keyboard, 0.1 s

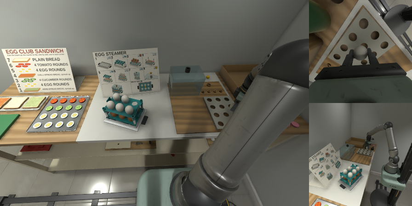R 457 527 426, 0 100 0, -65 0 -76, 41. Base. Head -2 49. Camera 627, 0 76 65, 100 0 0

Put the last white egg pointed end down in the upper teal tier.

> a23 r6 w1 q3 x3
